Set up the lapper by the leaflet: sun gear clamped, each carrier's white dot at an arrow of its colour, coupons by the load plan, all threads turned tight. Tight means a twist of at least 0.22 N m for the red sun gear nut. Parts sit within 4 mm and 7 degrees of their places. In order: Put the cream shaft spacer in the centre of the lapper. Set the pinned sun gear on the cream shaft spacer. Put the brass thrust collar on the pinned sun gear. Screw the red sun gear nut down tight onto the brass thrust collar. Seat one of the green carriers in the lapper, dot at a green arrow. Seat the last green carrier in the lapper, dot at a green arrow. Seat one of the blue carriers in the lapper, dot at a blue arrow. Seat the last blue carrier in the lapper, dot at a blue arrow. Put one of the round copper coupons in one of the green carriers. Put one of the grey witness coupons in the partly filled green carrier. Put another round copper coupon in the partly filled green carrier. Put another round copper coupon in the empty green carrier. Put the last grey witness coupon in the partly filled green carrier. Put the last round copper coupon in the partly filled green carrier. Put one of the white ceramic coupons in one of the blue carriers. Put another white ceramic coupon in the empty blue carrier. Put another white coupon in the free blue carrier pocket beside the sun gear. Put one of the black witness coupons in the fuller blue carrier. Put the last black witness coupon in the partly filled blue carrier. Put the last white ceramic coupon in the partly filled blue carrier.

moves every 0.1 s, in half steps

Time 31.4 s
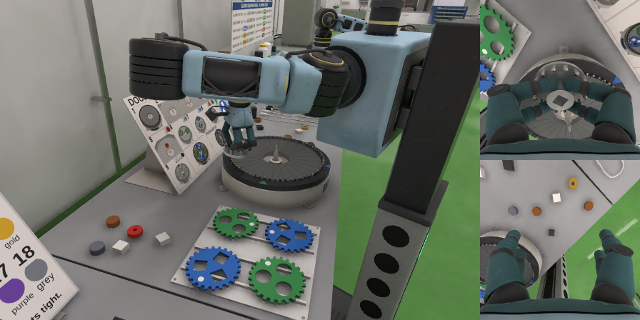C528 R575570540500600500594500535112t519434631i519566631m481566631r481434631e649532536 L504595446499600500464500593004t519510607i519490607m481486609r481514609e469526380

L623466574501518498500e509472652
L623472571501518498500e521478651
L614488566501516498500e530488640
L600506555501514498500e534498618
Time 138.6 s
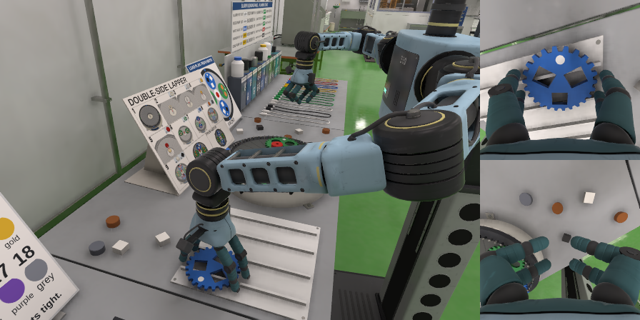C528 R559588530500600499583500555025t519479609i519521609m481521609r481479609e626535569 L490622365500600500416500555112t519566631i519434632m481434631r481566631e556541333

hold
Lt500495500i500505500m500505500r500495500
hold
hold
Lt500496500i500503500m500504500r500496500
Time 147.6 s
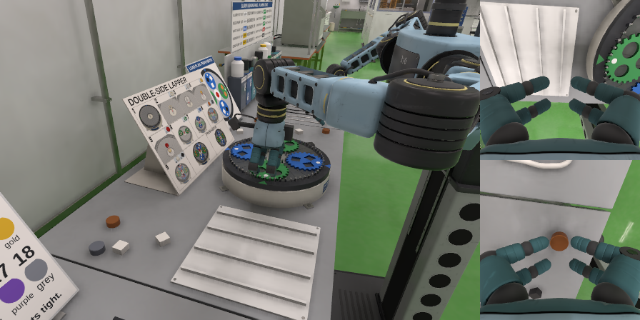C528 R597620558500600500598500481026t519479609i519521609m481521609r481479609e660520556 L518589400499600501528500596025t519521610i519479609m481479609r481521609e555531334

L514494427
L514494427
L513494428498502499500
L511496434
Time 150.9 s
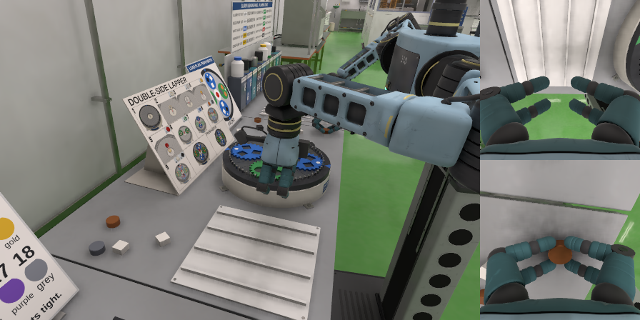C528 R597628557500600500598500481008t519488610i519513610m481513610r481487610e655523560 L521588380500600501531500595025t519521610i519479609m481479609r481521609e572533322

Rt500506494i500490491m500490492r500510492
Rt500509491i500484486m500485486r500515486
Rt500509493i500486489m500485489r500514489
R503494499t500508495i500487491m500487491
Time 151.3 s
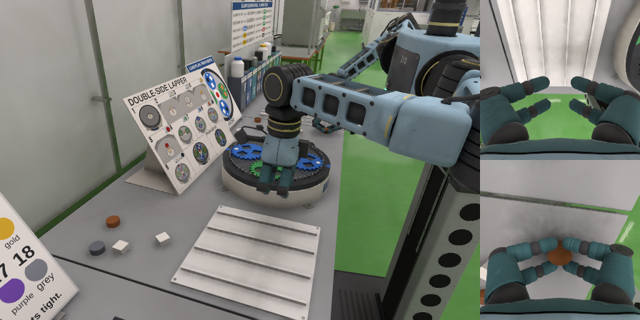C528 R597628557500600500598500481004t519490607i519510607m481511607r481489608e655523560 L521588380500600500531500595025t519521610i519479609m481479609r481521609e572533322

R501486498m500488491r500513491
R498470496i500488491
R489454491500502500500t500507495i500488491m500488491r500512491
R463444473500506500500i500489492m500489492
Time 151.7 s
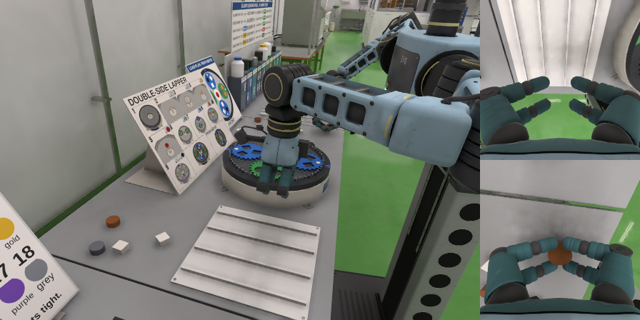C528 R596624557500600500598500481004t519490608i519510608m481511608r481489608e656522559 L521588380500600500531500595025t519521610i519479609m481479609r481521609e572533322

R433442453500510500500t500507496r500511492
R407446433500514500500t500506496
R398450422500516500500i500490493m500490493
R395454414500516500500r500510493
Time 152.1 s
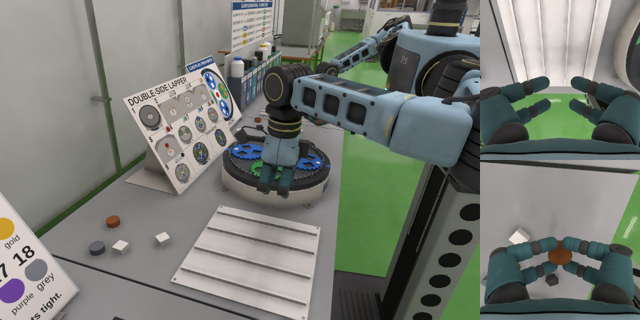C528 R583615548500600500597500474004t519490608i519510608m481511608r481489608e650526563 L521588380500600500531500595025t519521610i519479609m481479609r481521609e572533322

R399456404499518502500t500506496
R407458395499518502500
R416460387499518502500
R425462380500518500500
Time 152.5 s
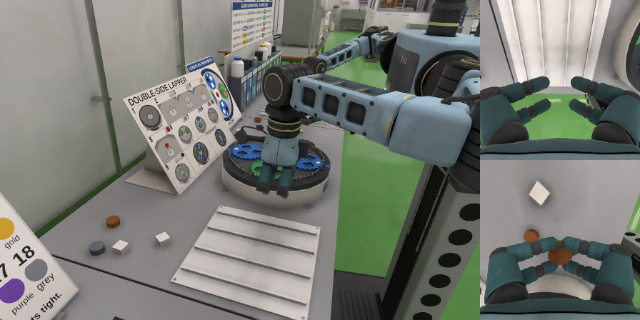C528 R567609532500600500594500465004t519490608i519510608m481511608r481489608e632535568 L521588380500600500531500595025t519521610i519479609m481479609r481521609e572533322

R433464375500518500500i500491494m500491494
R437468371499518502500e353544484
R439470368499518502500e350538470
R442474367499518502500e347532452
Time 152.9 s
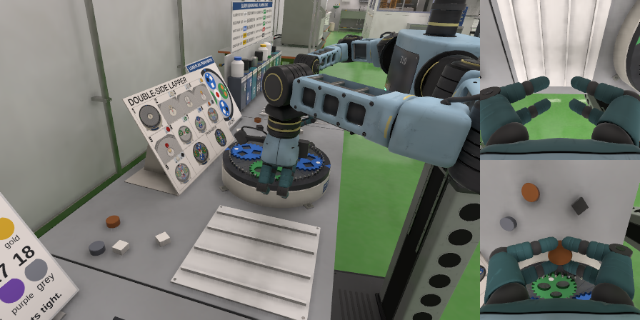C528 R556603511500600500589500455004t519490608i519510608m481511608r481489608e608543567 L521588380500600500531500595025t519521610i519479609m481479609r481521609e572533322

R444482368499518502500e354530440
R450494377499516502500
R457508393499514502500
R474526426
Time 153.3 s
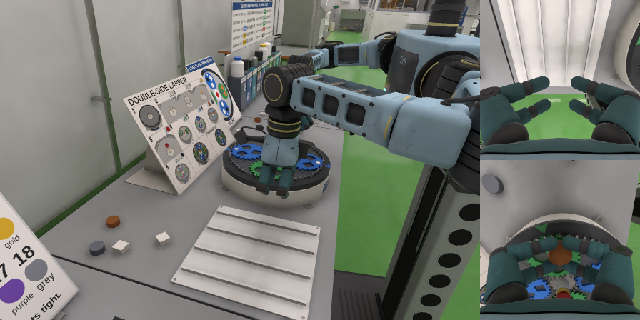C528 R547602491500600501585500447004t519490608i519510608m481511608r481489608e586548557 L521588380500600500531500595025t519521610i519479609m481479609r481521609e572533322

R487536460
R498532485
hold
hold
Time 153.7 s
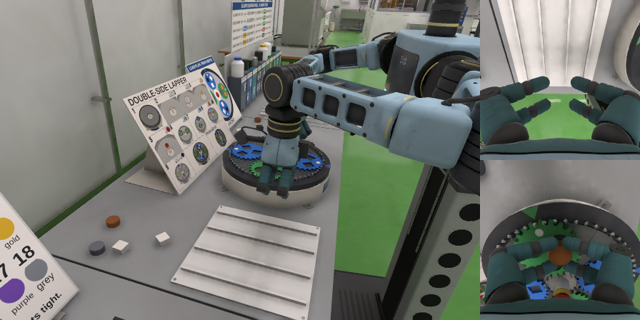C528 R545607485500600501584500446004t519490608i519510608m481511608r481489608e582551553 L521588380500600501531500595025t519521610i519479609m481479609r481521609e572533322

Rt500505497r500509494
hold
hold
R502500504
R503502507
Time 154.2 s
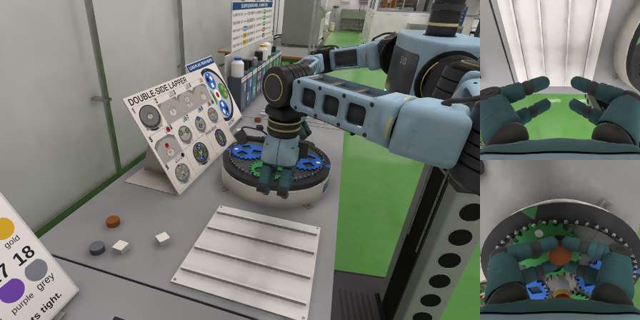C528 R545607486500600500584500446004t519490608i519510608m481511608r481489608e582551553 L521588380500600501531500595025t519521610i519479609m481479609r481521609e572533322

R504506505
R503510502
R503512502
R502512501
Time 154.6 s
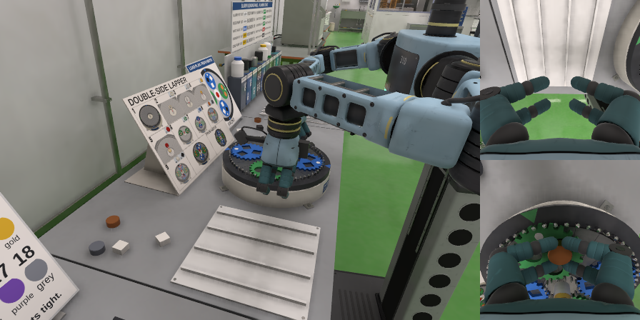C528 R546609486500600500584500446004t519490608i519510608m481511608r481489608e582552553 L521588380500600501531500595025t519521610i519479609m481479609r481521609e572533322

R502510501
hold
hold
hold
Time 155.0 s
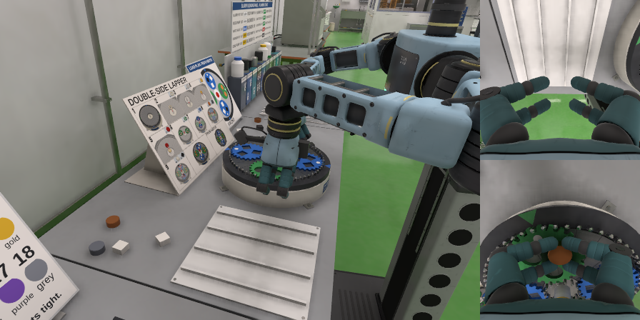C528 R546610486500600500584500446004t519490608i519510608m481511608r481489608e583553553 L521588380500600501531500595025t519521610i519479609m481479609r481521609e572533322

hold
Rt500504497i500493495m500493495r500507495
Rt500499499i500499498m500498498r500502498
Rt500494501i500505500m500505500r500495500
Rt500492501i500508501m500507501r500493501
Rt500493501i500508501m500507501r500493501
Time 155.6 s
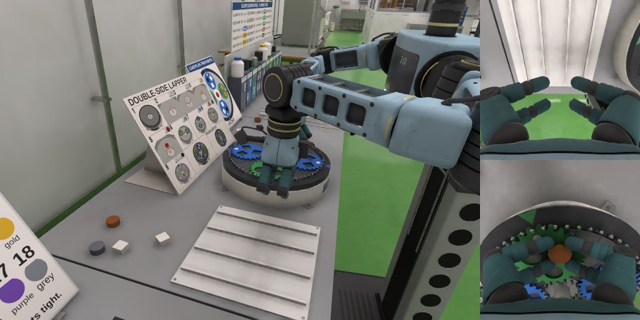C528 R546610486500600500584500446015t519484609i519515609m481516609r481484609e583553553 L521588380500600501531500595025t519521610i519479609m481479609r481521609e572533322

Ri500507501m500505501
Rt500499500i500502500m500502500r500498500
hold
R502492501
R502480501i500499500m500499500r500501500
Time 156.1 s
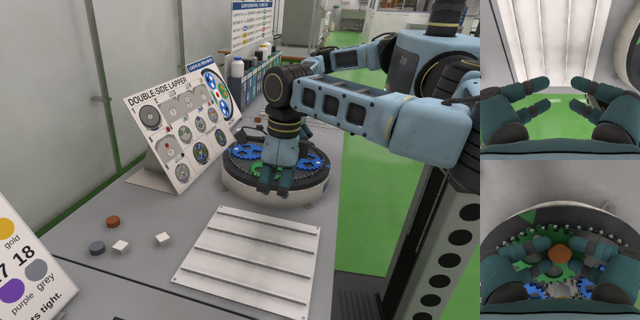C528 R546610486500600500584500446021t519482609i519519609m481519609r481481609e583552553 L521588380500600501531500595025t519521610i519479609m481479609r481521609e572533322

R499466513
R492452533500498500500
R482456564500494500500
R473472596500492500500
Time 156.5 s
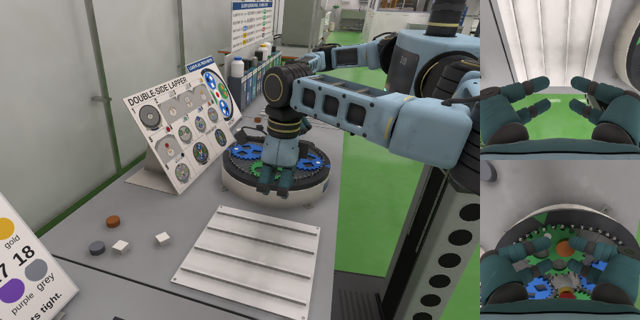C528 R544603491500600500585500447020t519482609i519518609m481518609r481482609e585549556 L521588380500600501531499595025t519521610i519479609m481479609r481521609e572533322

R466494619500490500500t500497500i500503500m500503500r500497500
R464512630500490500500
R463530632500490500500t500498500
R463544627500490500500
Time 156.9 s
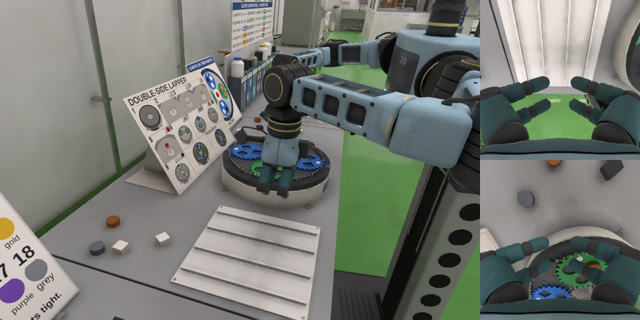C528 R539603508500600499587500451025t519479609i519520609m481520609r481480609e595547562 L521588380500600501531500595025t519521610i519479609m481479609r481521609e572533322

R465554617502490501500
R469560603502490501500
R477562577
R487558546
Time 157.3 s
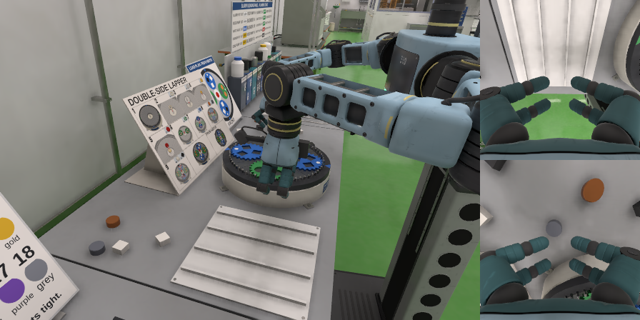C528 R532613527501600499590499456026t519479609i519521609m481521609r481479609e599548563 L521588380500600501531500595025t519521610i519479609m481479609r481521609e572533322

R495546520e495506497
R501528505
R502512501502500501500
R503504499
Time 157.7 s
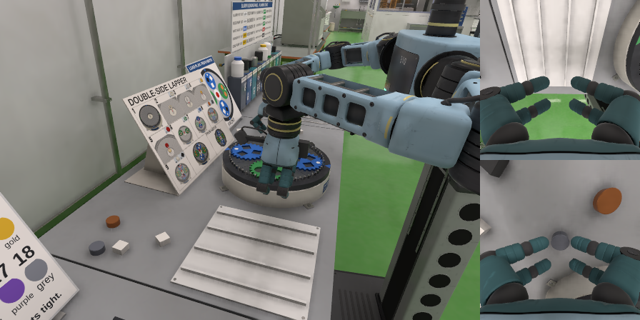C528 R531619530500600500590500457026t519479609i519521609m481521609r481479609e599548563 L521588380500600501531500595025t519521610i519479609m481479609r481521609e572533322

hold
hold
R501518498
R501534498
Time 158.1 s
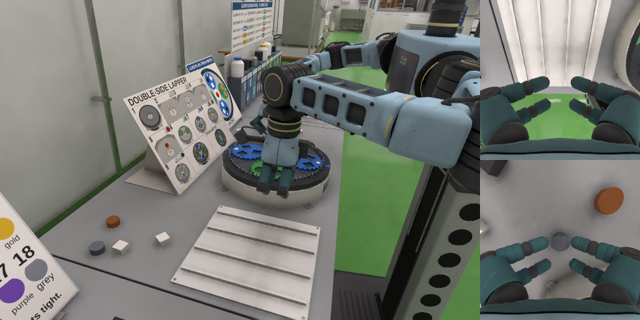C528 R531621530500600500590500457026t519479609i519521609m481521609r481479609e599549563 L521588380500600501531500595025t519521610i519479609m481479609r481521609e572533322

R500542500
R502538501i500499500m500499500r500501500
R503528499t500502499i500496498m500497498r500504498
R503520499t500501500i500499500m500499500r500501500
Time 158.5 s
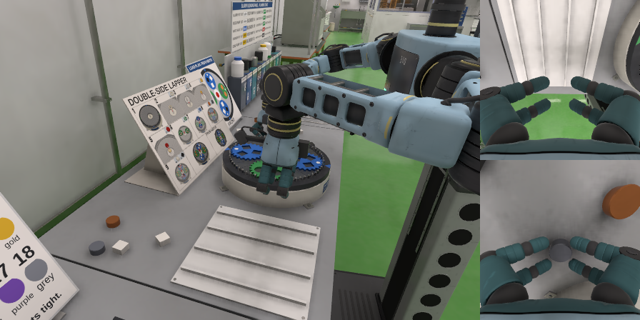C528 R531627530500600500590500457023t519480609i519519609m481519608r481481609e598551562 L521588380500600501531500595025t519521610i519479609m481479609r481521609e572533322

Rt500502499i500496498m500496498r500504498
Rt500500501i500500501m500501501r500500501
Rt500501501m500500501
Rt500504501i500496501m500496501r500504501
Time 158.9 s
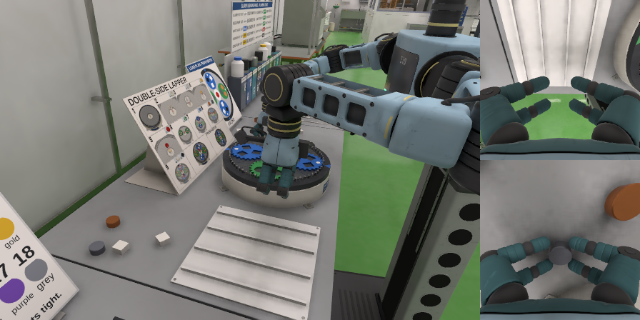C528 R531628530500600500590500457021t519481609i519519609m481519609r481482609e598551562 L521588380500600501531500595025t519521610i519479609m481479609r481521609e572533322

Rt500505500
Rt500505500i500495500m500495500r500505500
Rt500505500i500495500m500495500r500505500
Rt500505500i500495500m500495500r500505500
